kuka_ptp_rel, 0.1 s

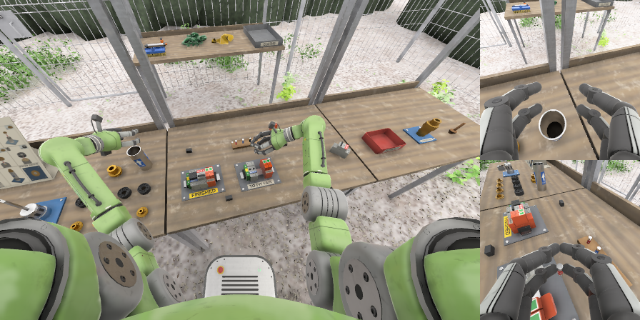R joints 9 6 65 27 94 -116 44, 602 -71 125, 12 81 -57, 99 -15 0, 0, tips 18 -6 146, 18 7 146, -18 10 147, -18 -12 147. L joints 44 -13 75 56 66 -93 75, 587 467 213, 82 -6 -57, -9 -100 -1, 54, tips 18 35 147, 18 -35 146, -18 -35 146, -18 35 147. Torso joints 712. Base. Head 0 54. Camera 106 1 708, 58 0 -81, 0 -100 0

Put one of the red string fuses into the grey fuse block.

R: PTP_REL {A1 -0.23, A2 -0.60, A3 1.69, A4 -2.02, A5 3.67, A6 -5.58, A7 0.38}
L: GRIP(54.1)
